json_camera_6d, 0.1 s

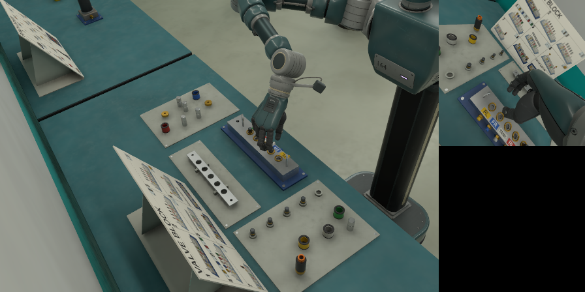R 152 -12 1134, 11 69 71, -59 62 -51, 34, tips 15 22 125, 23 71 125, 6 71 125, -10 41 65, -22 41 58. Base. Camera 1733, -11 -70 -71
{"arm": {"position": [0.152, -0.012, 1.134], "rotation": [0.798, 0.367, -0.477, -0.592, 0.621, -0.514], "gripper": 0.034, "thumb": [0.015, 0.022, 0.125], "index": [0.023, 0.071, 0.125], "middle": [0.006, 0.071, 0.125], "ring": [-0.010, 0.041, 0.065], "little": [-0.022, 0.041, 0.058]}, "base": [0.000, 0.000, 0.000]}

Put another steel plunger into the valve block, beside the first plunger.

{"arm": {"position": [0.176, 0.020, 1.100], "rotation": [0.782, 0.382, -0.492, -0.613, 0.611, -0.500], "gripper": 0.034, "thumb": [0.015, 0.021, 0.125], "index": [0.023, 0.071, 0.125], "middle": [0.006, 0.071, 0.125], "ring": [-0.010, 0.041, 0.066], "little": [-0.022, 0.040, 0.058]}, "base": [0.000, 0.000, 0.000]}
